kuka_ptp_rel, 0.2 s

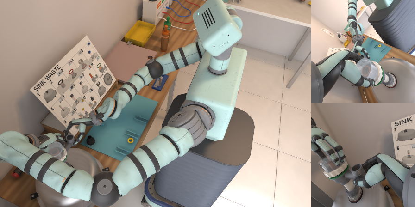R joints 73 -10 -66 61 15 -41 143, 467 342 1007, 0 91 -42, 100 0 0, 24, tips 13 17 105, 18 53 105, 4 55 105. L joints 52 76 -32 70 161 -124 -42, 465 422 1060, 0 0 -100, 9 100 0, 55, tips 13 -6 104, 20 -73 105, 5 -74 105. Torso joints 285. Base. Camera 30 681 1839, 19 -61 -77, -93 -37 6

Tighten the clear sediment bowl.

R: PTP_REL {A1 0.01, A2 0.02, A3 0.00, A4 -0.02, A5 0.02, A6 0.05, A7 -0.01}
R: GRIP(9.1)
L: PTP_REL {A1 0.05, A2 -0.05, A3 -0.02, A4 -0.05, A5 -0.02, A6 -0.02, A7 0.02}
L: GRIP(40.1)
L: SET_thumb({thumb_x -0.9, thumb_y 3.1, thumb_z 1.0})
L: SET_index({index_x 0.7, index_y -2.0, index_z 0.0})
L: SET_middle({middle_x 0.8, middle_y -2.5, middle_z 0.9})
